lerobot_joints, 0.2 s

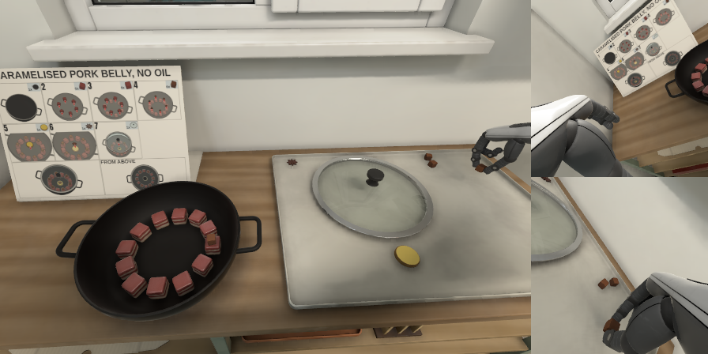R joints 77 97 -73 56 129 -55 -51, 408 -734 56, 0 0 -100, 100 -2 0, 3, tips 15 33 124, 16 59 125, 7 43 72. L joints 82 70 -12 134 90 -115 51, 410 330 264, 0 1 -100, -100 0 0, 96, tips 15 12 123, 21 -106 124, 4 -106 125. Torso joints 149. Base. Head -26 42. Camera 218 -37 437, 67 -32 -66, -43 -90 0
{"right_j1.pos": 76.6, "right_j2.pos": 97.5, "right_j3.pos": -73.3, "right_j4.pos": 56.2, "right_j5.pos": 128.8, "right_j6.pos": -55.0, "right_j7.pos": -51.1, "right_grip.pos": 4, "right_thumb_x.pos": 15.1, "right_thumb_y.pos": 32.7, "right_thumb_z.pos": 124.0, "right_index_x.pos": 16.2, "right_index_y.pos": 59.1, "right_index_z.pos": 125.0, "right_middle_x.pos": 6.6, "right_middle_y.pos": 43.2, "right_middle_z.pos": 71.7, "left_j1.pos": 82.3, "left_j2.pos": 70.1, "left_j3.pos": -11.9, "left_j4.pos": 134.0, "left_j5.pos": 89.5, "left_j6.pos": -115.4, "left_j7.pos": 50.8, "left_grip.pos": 100, "left_thumb_x.pos": 15.2, "left_thumb_y.pos": 12.0, "left_thumb_z.pos": 123.1, "left_index_x.pos": 21.2, "left_index_y.pos": -105.7, "left_index_z.pos": 124.2, "left_middle_x.pos": 4.1, "left_middle_y.pos": -106.2, "left_middle_z.pos": 125.3, "t1.pos": 148.9, "forward.pos": 0.0, "left.pos": 0.0, "turn_left.pos": 0.0, "pan.pos": -25.6, "tilt.pos": 41.6}

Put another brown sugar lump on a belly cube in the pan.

{"right_j1.pos": 76.9, "right_j2.pos": 102.0, "right_j3.pos": -66.2, "right_j4.pos": 67.9, "right_j5.pos": 120.8, "right_j6.pos": -57.6, "right_j7.pos": -41.0, "right_grip.pos": 0, "right_thumb_x.pos": 16.0, "right_thumb_y.pos": 42.0, "right_thumb_z.pos": 120.9, "right_index_x.pos": 17.5, "right_index_y.pos": 50.2, "right_index_z.pos": 121.6, "right_middle_x.pos": 6.6, "right_middle_y.pos": 43.2, "right_middle_z.pos": 68.7, "left_j1.pos": 82.3, "left_j2.pos": 70.1, "left_j3.pos": -11.9, "left_j4.pos": 134.0, "left_j5.pos": 89.5, "left_j6.pos": -115.3, "left_j7.pos": 50.7, "left_grip.pos": 100, "left_thumb_x.pos": 15.2, "left_thumb_y.pos": 12.0, "left_thumb_z.pos": 123.1, "left_index_x.pos": 21.2, "left_index_y.pos": -105.7, "left_index_z.pos": 124.2, "left_middle_x.pos": 4.1, "left_middle_y.pos": -106.2, "left_middle_z.pos": 125.3, "t1.pos": 149.0, "forward.pos": 0.0, "left.pos": 0.0, "turn_left.pos": 0.0, "pan.pos": -25.4, "tilt.pos": 41.6}
